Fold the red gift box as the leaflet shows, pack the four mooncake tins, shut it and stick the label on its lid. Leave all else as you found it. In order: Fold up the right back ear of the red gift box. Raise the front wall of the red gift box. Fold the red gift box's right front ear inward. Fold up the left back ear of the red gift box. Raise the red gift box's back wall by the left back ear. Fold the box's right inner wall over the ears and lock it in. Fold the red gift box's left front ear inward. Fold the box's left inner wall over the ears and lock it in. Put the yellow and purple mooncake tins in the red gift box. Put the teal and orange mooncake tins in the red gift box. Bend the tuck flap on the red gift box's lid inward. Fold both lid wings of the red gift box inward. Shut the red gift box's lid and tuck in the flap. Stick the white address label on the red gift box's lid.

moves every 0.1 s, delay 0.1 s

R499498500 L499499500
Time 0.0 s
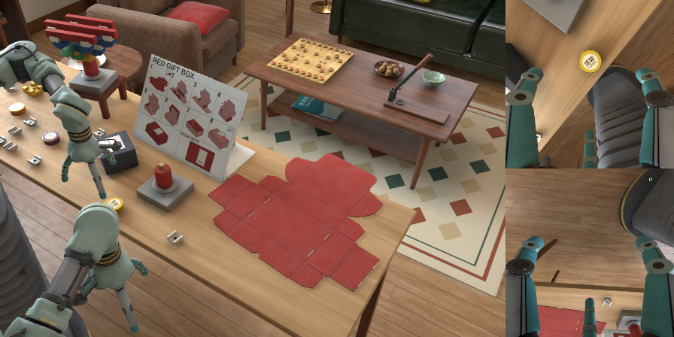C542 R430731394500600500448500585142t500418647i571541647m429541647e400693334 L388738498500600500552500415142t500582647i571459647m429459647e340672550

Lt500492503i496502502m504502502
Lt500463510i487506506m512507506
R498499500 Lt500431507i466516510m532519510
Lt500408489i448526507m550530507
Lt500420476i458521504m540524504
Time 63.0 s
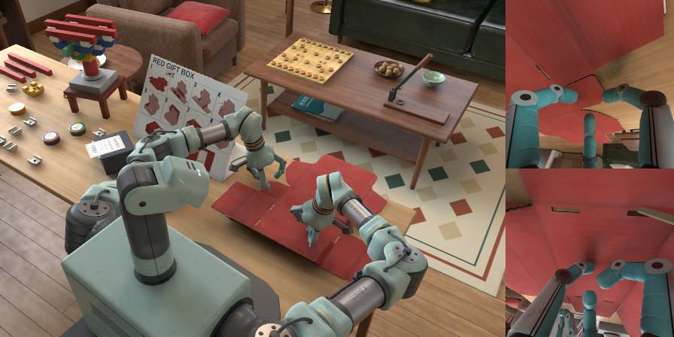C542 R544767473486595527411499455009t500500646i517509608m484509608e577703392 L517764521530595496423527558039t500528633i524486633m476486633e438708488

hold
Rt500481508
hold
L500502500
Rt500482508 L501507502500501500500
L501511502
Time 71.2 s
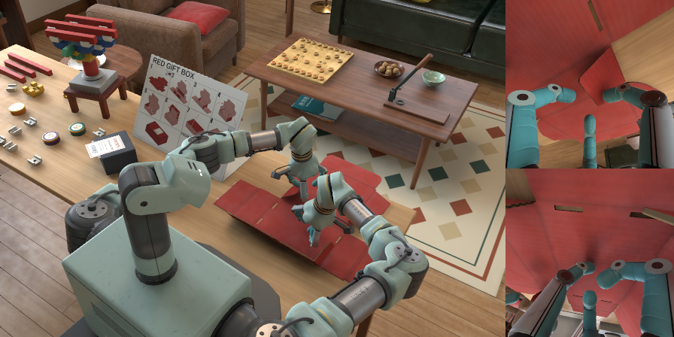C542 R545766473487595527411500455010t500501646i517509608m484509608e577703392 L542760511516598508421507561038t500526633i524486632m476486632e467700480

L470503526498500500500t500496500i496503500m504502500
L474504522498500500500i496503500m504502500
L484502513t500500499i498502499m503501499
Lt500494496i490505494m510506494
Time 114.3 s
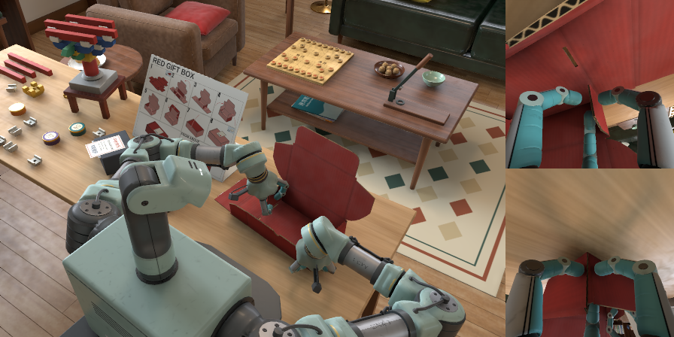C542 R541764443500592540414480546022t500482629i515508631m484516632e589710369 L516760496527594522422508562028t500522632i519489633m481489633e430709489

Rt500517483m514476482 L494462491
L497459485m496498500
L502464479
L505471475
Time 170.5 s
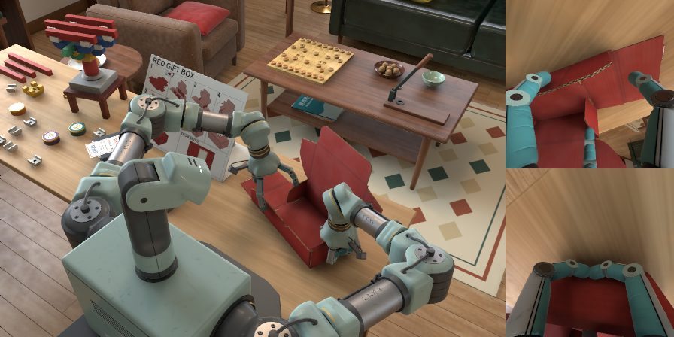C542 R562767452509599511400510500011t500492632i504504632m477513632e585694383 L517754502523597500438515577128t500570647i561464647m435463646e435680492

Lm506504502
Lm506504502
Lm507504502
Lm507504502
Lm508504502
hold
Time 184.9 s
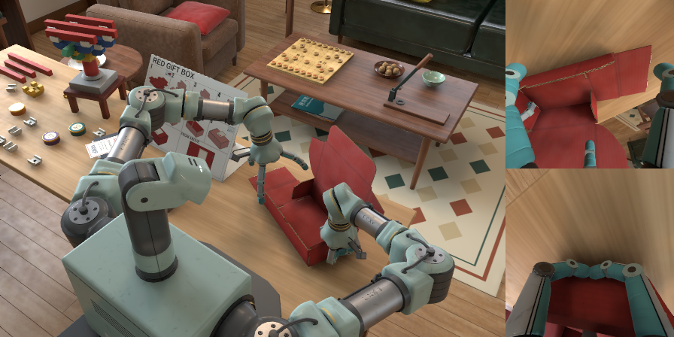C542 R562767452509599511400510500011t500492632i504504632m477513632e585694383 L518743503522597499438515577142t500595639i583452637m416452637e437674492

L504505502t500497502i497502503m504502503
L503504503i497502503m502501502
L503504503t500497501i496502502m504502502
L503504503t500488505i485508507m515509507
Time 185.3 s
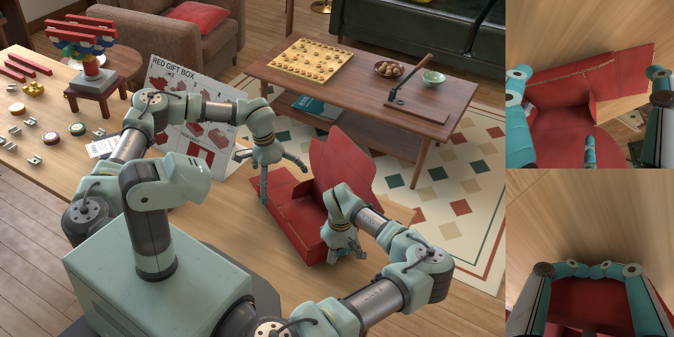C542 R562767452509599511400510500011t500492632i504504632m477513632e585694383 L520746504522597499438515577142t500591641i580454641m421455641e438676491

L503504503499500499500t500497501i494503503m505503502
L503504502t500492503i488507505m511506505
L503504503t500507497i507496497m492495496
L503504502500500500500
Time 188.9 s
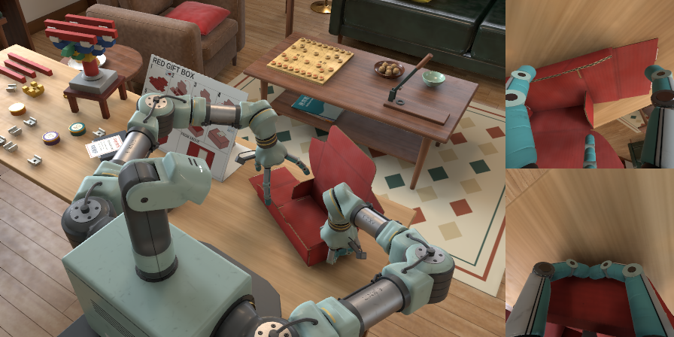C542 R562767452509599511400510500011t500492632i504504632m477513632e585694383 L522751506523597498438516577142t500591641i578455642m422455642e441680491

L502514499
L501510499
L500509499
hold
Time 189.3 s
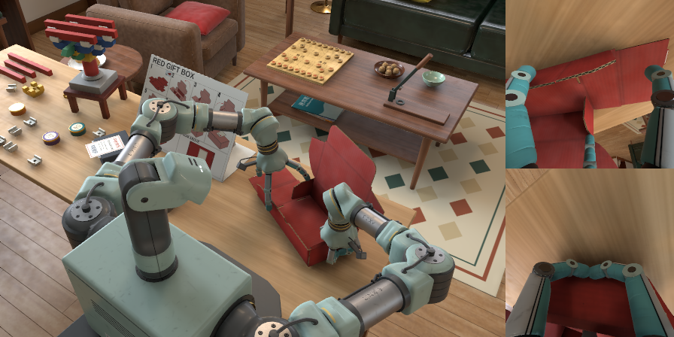C542 R562767452509599511400510500011t500492632i504504632m477513632e585694383 L523756507523597498438516577142t500591641i578455642m422455642e442683491

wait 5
Lm502501501
hold
hold
Lm502502502
hold
hold
hold
hold
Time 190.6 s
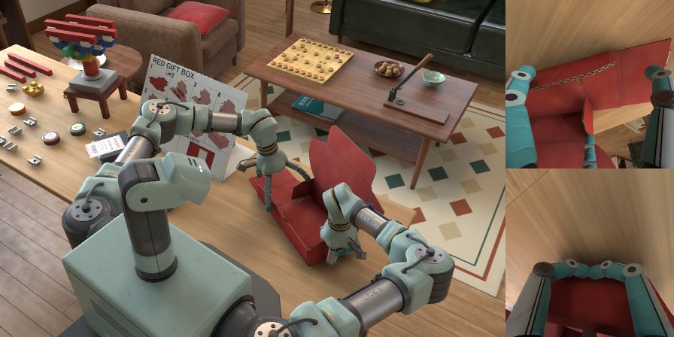C542 R562767452509599511400510500011t500492632i504504632m477513632e585694383 L523756507524597498438517577142t500591641i578455642m421454642e442683491

hold
Lm503502502
hold
Lm503503501
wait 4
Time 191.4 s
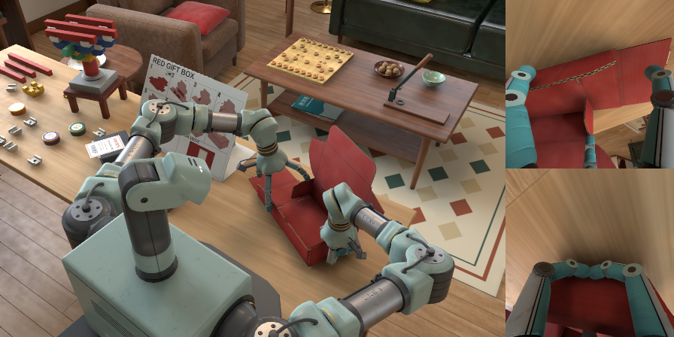C542 R562767452509599511400510500011t500492632i504504632m477513632e585694383 L523756507524597498438516577142t500591641i578455642m421455641e442683491

hold
Lm503501502
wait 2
L499502498
L499503498t500496503i497502503m505502504
Lt500488505i490506504m510506505
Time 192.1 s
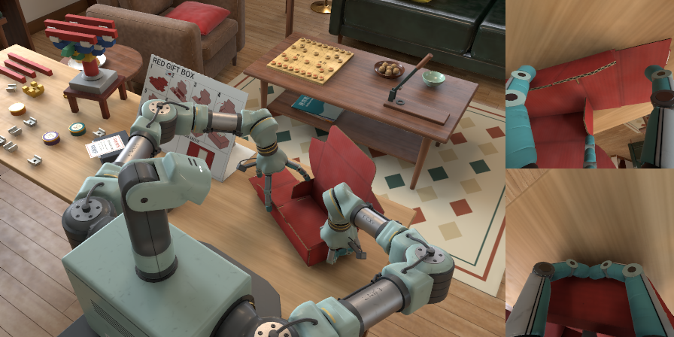C542 R562767452509599511400510500011t500492632i504504632m477513632e585694383 L523756507524597498438517577142t500591641i578455642m421455641e442683491

L500502498m511507506
Lt500498501i495503502m507505504
Lt500498501i492504504m512507506
Lt500493503i485508506m520511508
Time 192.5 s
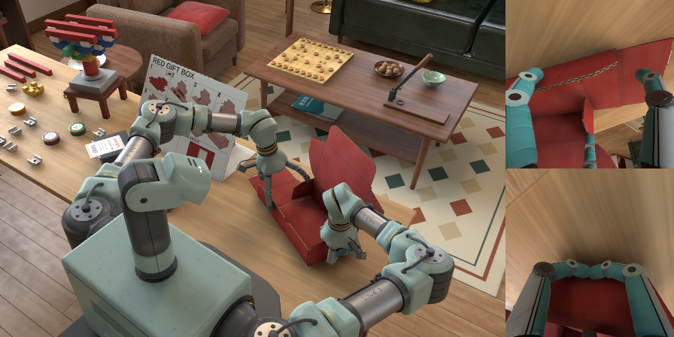C542 R561767452509599511400510500011t500492632i504504632m477513632e585694383 L523756507525597498438517577142t500582646i571459645m422455642e442683491

Lt500490503i484509506m521512508
Lt500489503i482510505m524514508
Lt500491503i483509505m524514509
Lt500491501i483508502m522513506
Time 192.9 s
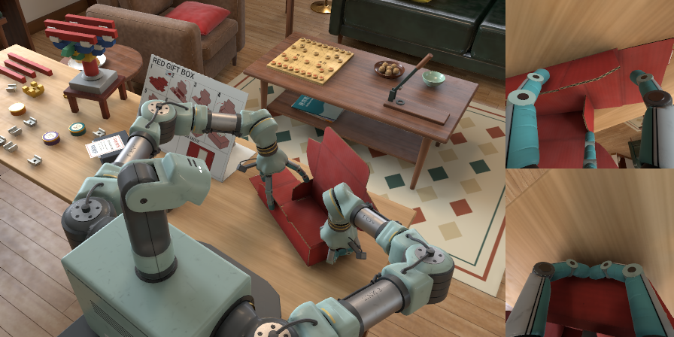C542 R561767452509599511400510500011t500492632i504505632m477513632e585694383 L523756506525597498439517577133t500571649i563465649m430459646e441683491

Lt500495501i485506502m520511506
Li486506501
Lt500514496i508492496m502500500
L498505500i509491495
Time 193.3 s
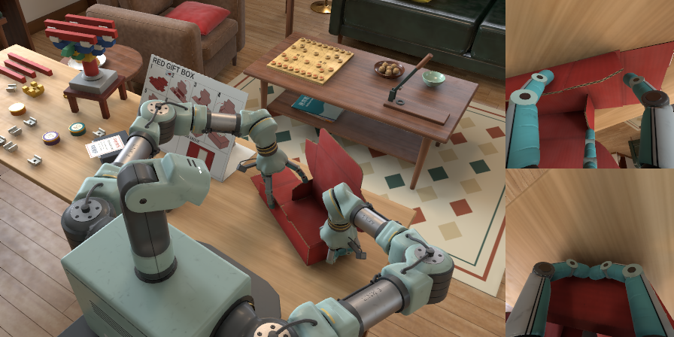C542 R561767452509599511400510500011t500492632i504505632m477513632e585694383 L523756506526597498439518577126t500565651i561468649m431461647e441683491

L498505499i510490495
L499504497i505496498m504503502
Li500500501m506504503
L500503497m507505503
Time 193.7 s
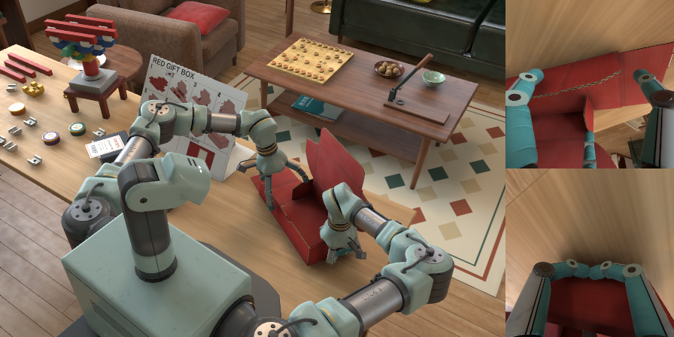C542 R561767452509599511400510500011t500492632i504505632m477513632e585694383 L523756507525597498438517577142t500578646i571458645m428457644e441684491

Li498502501m508506503
Lm509506504
Rt500502499 Li499501500m509507504
Ri497498498 Lm510507504
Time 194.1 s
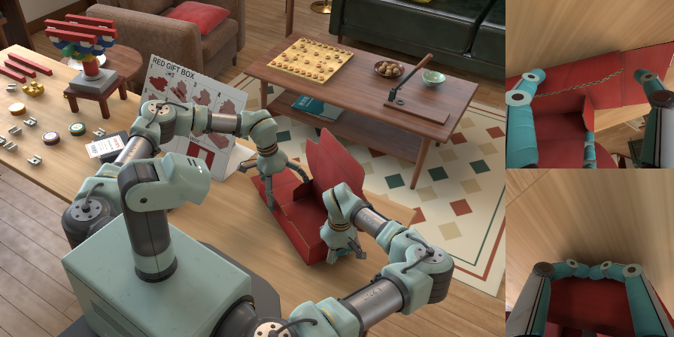C542 R561767452510599511400510500011t500492632i504505632m477513632e585694383 L524756506525597498439517577142t500579646i568461646m429458645e442683491

Lm510507504
Lm511508505
Lm511508505
Lm512508505
Lm512508505
Rt500501499 Lm512508505
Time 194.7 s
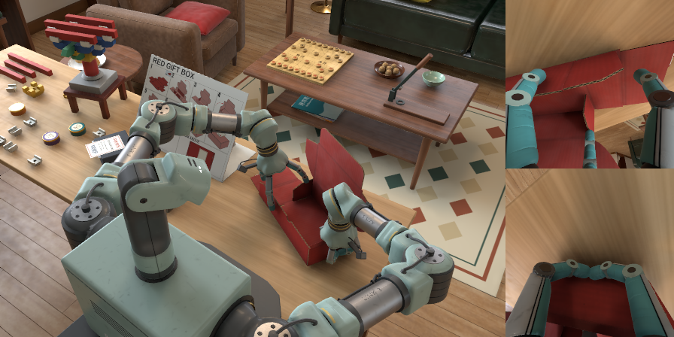C542 R561767452510599511400510500011t500492632i503505632m477513632e585694383 L524756506526597499439517577142t500578646i568461647m430460646e442683491

Lm513508505
hold
Ri498499498 Lm513509504
Lm513509504
Lm514509504
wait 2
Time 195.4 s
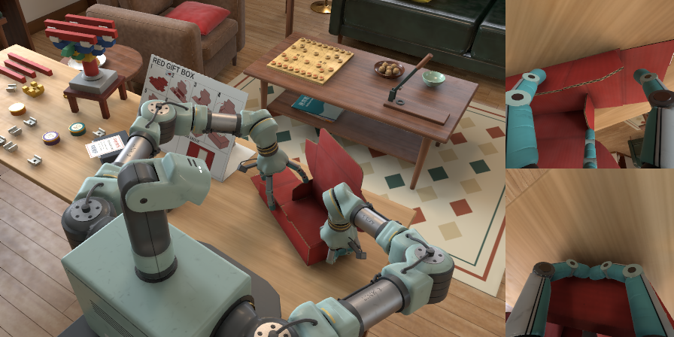C542 R561767452509599511400510500011t500492632i503505632m477513632e585694383 L524756506526597499439518577141t500578646i568461647m431461646e441683491

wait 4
Lm514507504
hold
hold
hold
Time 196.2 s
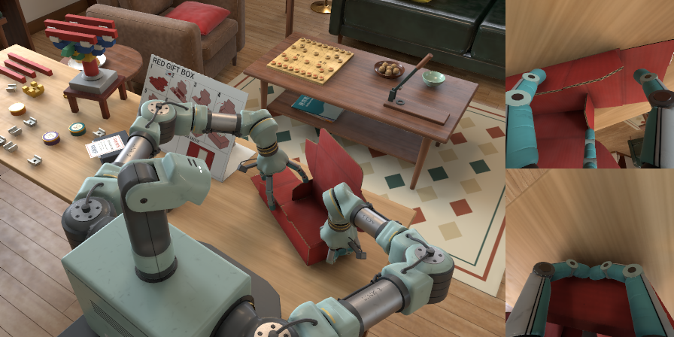C542 R561767452509599511400510500011t500492632i503505632m477513632e585694383 L524756506526597499439518577141t500578646i568461647m432461646e441683491

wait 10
Lm514508504
R500500499
hold
R500501499
hold
hold
Ri498498499
Lm515508505
hold
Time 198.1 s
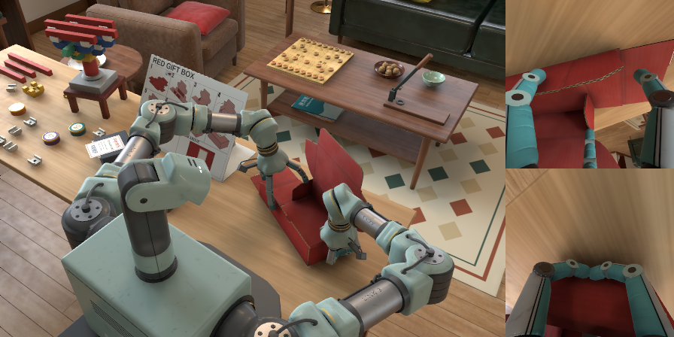C542 R562768452509599511400510500011t500492632i503505632m477513632e585694383 L524756506526597499439518577141t500578646i568461647m432461646e441683491

hold
hold
Lm515509504
hold
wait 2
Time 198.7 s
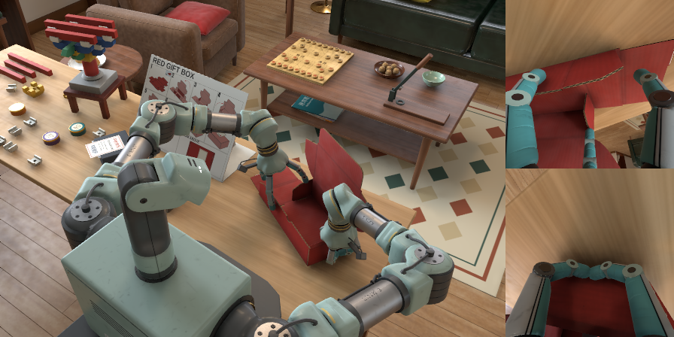C542 R562768452509599511400510500011t500492632i503505632m477513632e585694383 L524756506526597499439518577140t500578646i568461647m432461647e441683491

hold
hold
hold
hold
hold
Lm514508504
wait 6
Lm514507503
hold
hold
hold
hold
Lm514508504
hold
Lm514508505
hold
hold
R500498499
R500497499t500499500i500500499m503499500
R500495499t500494500i505503500m506497500
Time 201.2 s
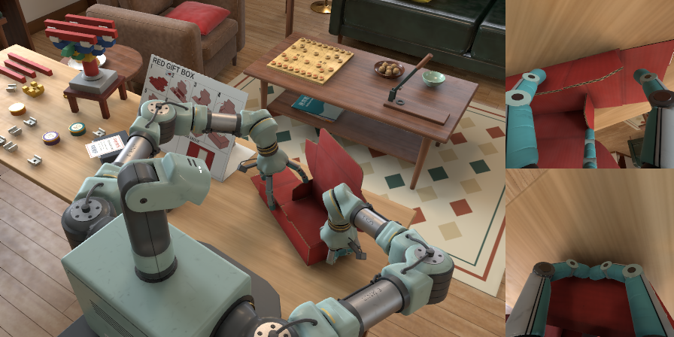C542 R561768452509599511400510500011t500492632i503505632m477513632e585694383 L524756506526597499439518577141t500578646i568461647m432461647e441683491

Rt500499501i502501501m500501501 Lm515508504
Ri501500501m499501500
Rt500501501i499498501
R500499499t500503500
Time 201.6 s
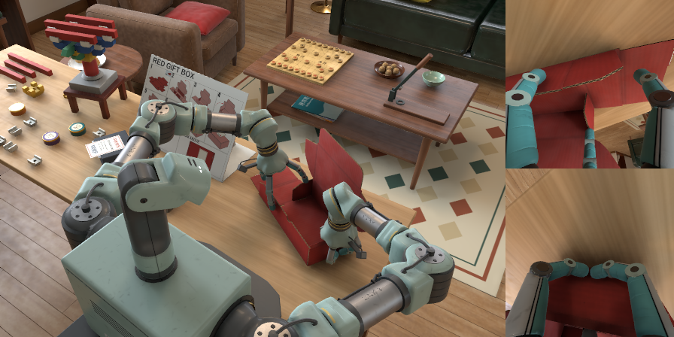C542 R562767452510599511400510500015t500490633i506506633m476514634e586694383 L524756506526597499439518577141t500578646i568461646m432461647e441683491

R500500499t500503500i499498500m501499499
R500501499t500504500
Rt500500499i499498498m504498498 Lm514508504
R500501499t500501497i497497496m506497497
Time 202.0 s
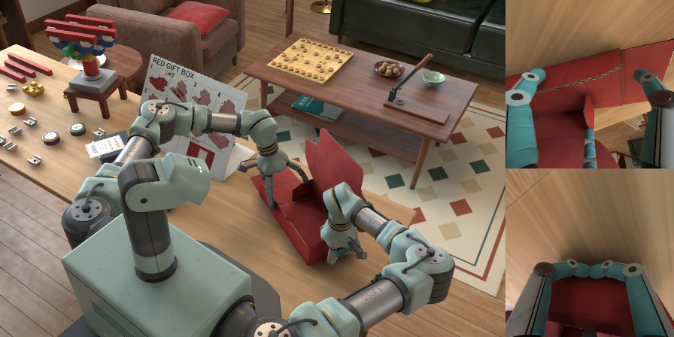C542 R562767452509599511400510500013t500493633i505505633m475514633e586694383 L524756506526597499439518577141t500578646i568461646m432461647e441683491

R500501499t500500498i498497497m504498498
R500501499t500501499i498497498m504498498
R500501499i498498499m503498499
R500501499 Li499500501
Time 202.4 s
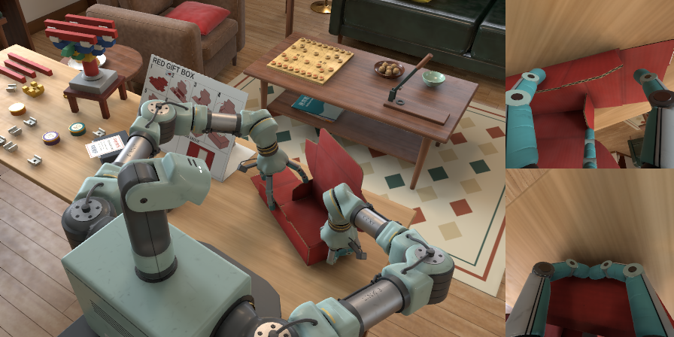C542 R562768452509599511400510500011t500492632i504504632m477513632e585694383 L524756506526597499439518577141t500578646i568461646m432461647e441683491

R500501498
hold
Lm514509504
R500500499
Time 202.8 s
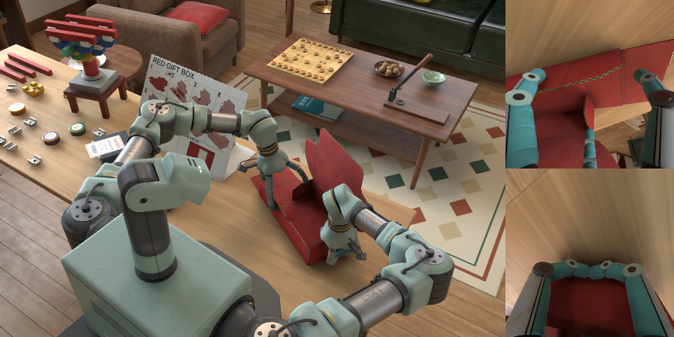C542 R562768452509599511400510500010t500492632i504504632m478512632e585695383 L524756506526597499439518577141t500578646i569461647m432461647e441683491

Li498500500
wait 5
Lm515508504
hold
hold
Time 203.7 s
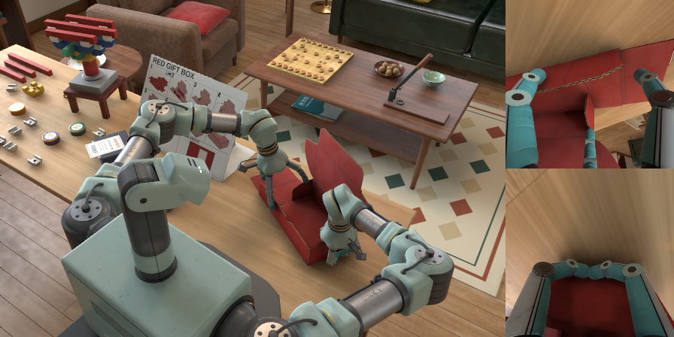C542 R562768452509599511400510500010t500492632i504504632m478512632e585695383 L524756506526597499439518577141t500578646i568461647m432461647e441683491

hold
hold
Lm515507504
Li498499500
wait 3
Li499500501m515508505
hold
hold
Li498500501
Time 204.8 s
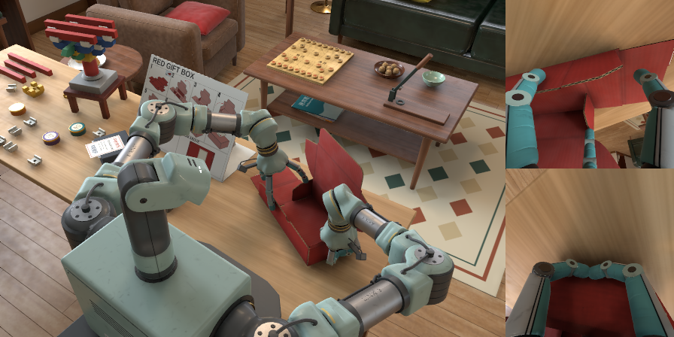C542 R562768452509599511400510500010t500492632i504504632m478512632e585695383 L524756506526597499439518577141t500578646i568460647m432461647e441683491

hold
hold
Lm515509504
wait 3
Li498500500
hold
R500500498
R501500497
R501500496
R502499496
Li499501500
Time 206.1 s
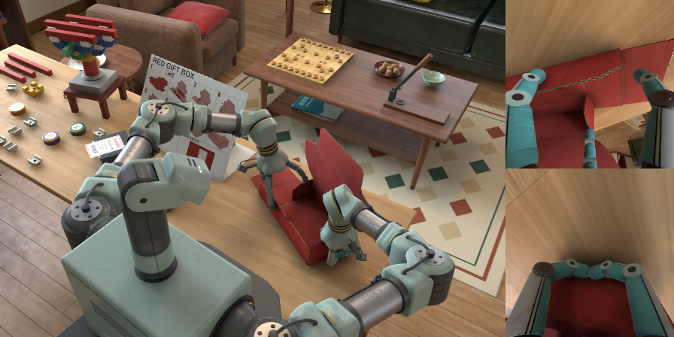C542 R562768451509599511400510500011t500492632i504504632m477512632e586695382 L524756506526597499439518577141t500578646i568461647m432461647e441683491

R501499497
hold
Lm515509503
hold
hold
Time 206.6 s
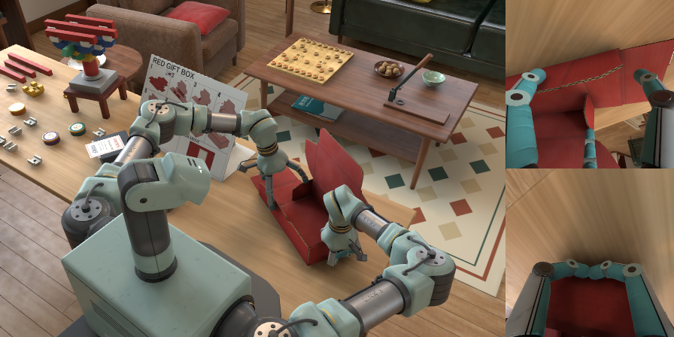C542 R562768451510599511400510500011t500492632i504504632m476513632e586695382 L524756506526597499439518577140t500578646i568461646m432461646e441683491

Li498500501m515508504
hold
hold
hold
Lm515508505
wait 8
Lm516508505
hold
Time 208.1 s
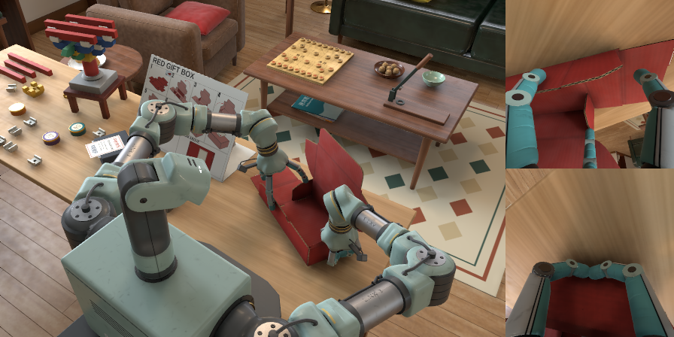C542 R562768451510599511400510500011t500492632i504504632m476513633e586695382 L524756506526597499439518577141t500578646i568461647m432461647e441683491

Li499500501
hold
hold
hold
Li498500500
Lm515509504
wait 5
R500500500500501500500
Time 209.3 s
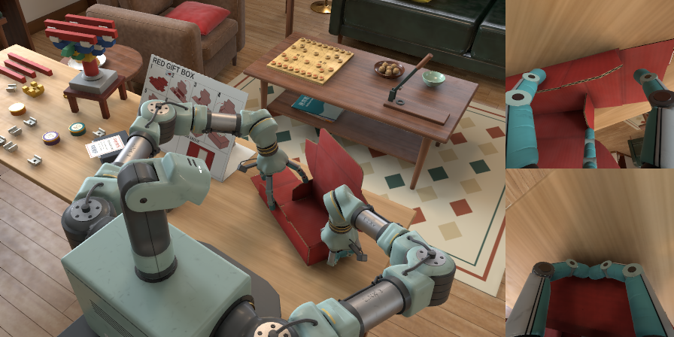C542 R562768451510599511400510500011t500492632i504504632m476513633e586695382 L524756506526596499439518577141t500578646i568461647m432461647e441683491

R499499501500502500500t500499500i502500500m505498499
R498499502500504500500t500494501i507503501m507497500 Lm514508504
R498498502500504500500t500491501i510505501m508496500
R498498503500504500500i509504501m508496500
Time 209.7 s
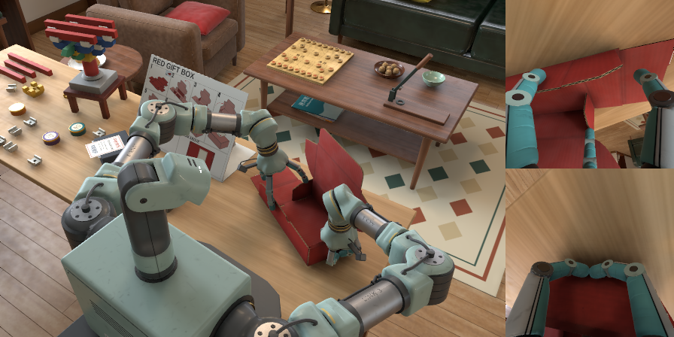C542 R561768452510599511401510503016t500487633i509506632m479512633e585695383 L524756506526597499439518577141t500578646i568461647m432461647e441683491

R498498503500504500500t500496500m508496499
R499498502m507496499
Rm507496498
hold
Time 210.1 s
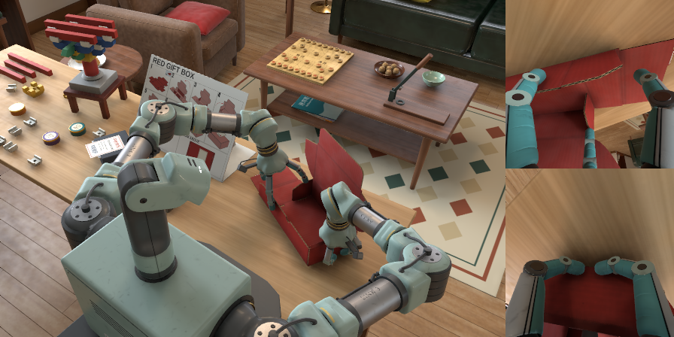C542 R561768453510599510401510507019t500483633i515509633m484509634e585695384 L524756506526597499439518577141t500578646i568461647m432461647e441683491

Rt500504500i496497500m504498498
Rt500505500i495497500m502499499
R500500499m501499499
Rt500504500i495497499
Rt500504500i495497499
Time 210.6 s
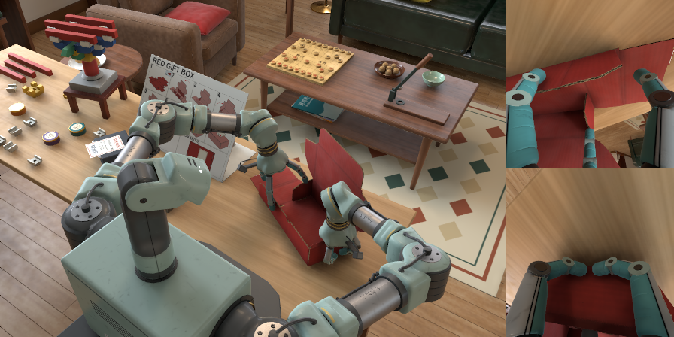C542 R561768453510599510401510507013t500487633i510506633m484509634e585695384 L524756506526597499439518577141t500578646i568460647m432461647e441683491

Rt500504500i495497500
Rt500505500i495498500
R500499499t500505500i500501500 Li498501500m514508503
Rt500503497i495498496m506497496
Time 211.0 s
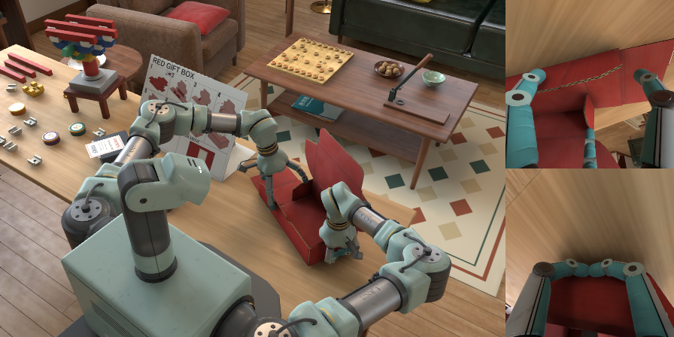C542 R561768453510599510401510507007t500492634i507504634m483510634e585695384 L524756506526597499439518577140t500578646i568461647m432461647e441683491

Rt500508492i487492488m515492489
Rt500514487i480488480m522487481 Lm514508504
Rt500516486i478487477m524486479 Li499500501
Rt500514488i480489480m522488482
Rt500510492i485492486m517490487
R499499500t500511491i484491485m519490486
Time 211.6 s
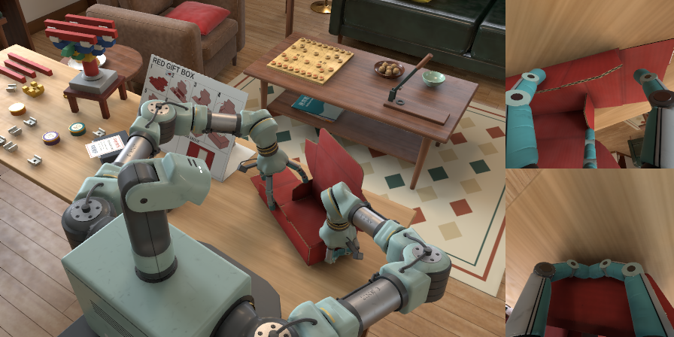C542 R561768452510599510401510507004t500493631i505502632m485509632e585695384 L524756506526597499439518577141t500578646i568461647m432461646e441683491

Rt500511492i484492486m518490487
Rt500510492i485492486
R500500500 Lm514507505
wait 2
R500500500t500512491i483491484m520489485
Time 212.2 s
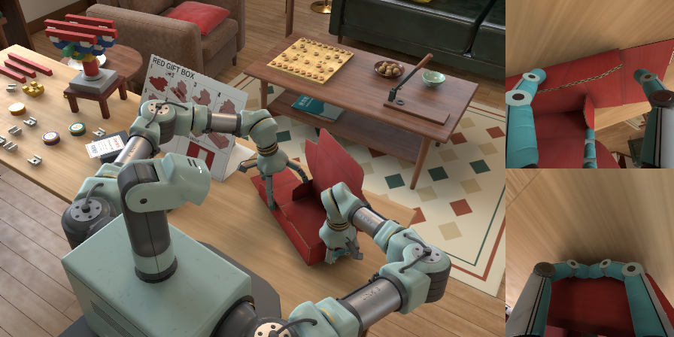C542 R561768452510599510401510507004t500493631i505502632m485509632e585695384 L524756506526597499439518577140t500578646i568461646m432461647e441683491

Rt500514489i481490481m521488482
Rt500515487i479489478m523487480
hold
hold
Ri479489479 Li498501500m513508504
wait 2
L497503498
L497500499i499500501
L497497499
L498493498t500504500i502498501m510505505
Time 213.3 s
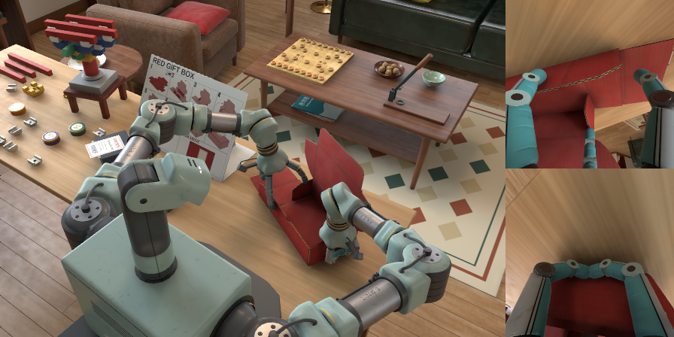C542 R561768453510599510401510507004t500493631i505502632m485509632e585695384 L524755506525597498438517577139t500578646i568461647m434462648e442683491

Re499503501 L496485497i503497500m508504504e504487499
R499500499 L493475495m505502503
L490464489i502499500m501500501
L489460484m492495497
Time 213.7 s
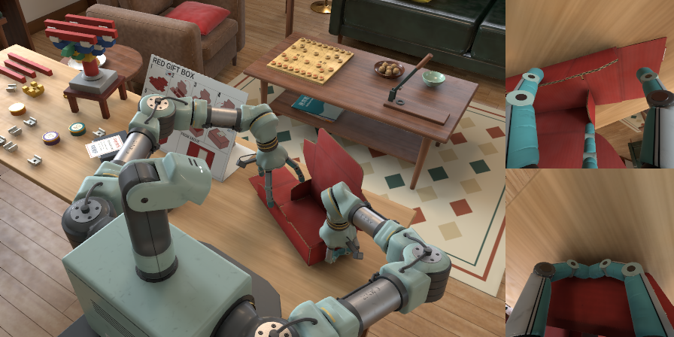C542 R561768453510599510401510507004t500493631i505502632m485509632e585695384 L522748505523597498438516577140t500582646i571458647m440465651e440677491

L492470486i500501500m490494496
Rt500514489i481490481m522488482 L496484491m491495496
Rt500514488i480489480m522487481 L498495497
Rt500515488i479489479m523487481
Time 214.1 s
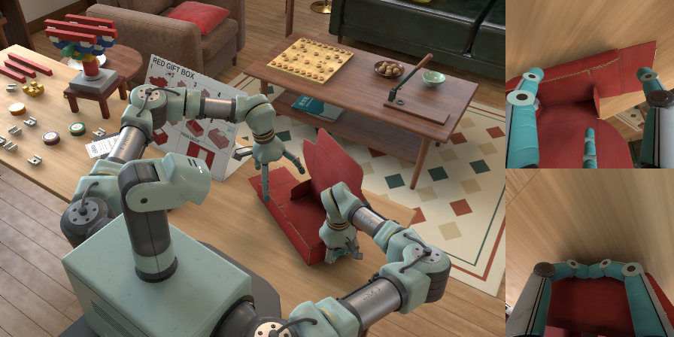C542 R561768453510599510401510507004t500493631i505502632m485509632e585695384 L520741502523597498438516577142t500583646i571459647m430460647e437672491

hold
Lt500499501
Rm523487480 Lt500482507i492504504m507505504
Lt500450511i475512509m524514509
Lt500420502i455522510m544526510
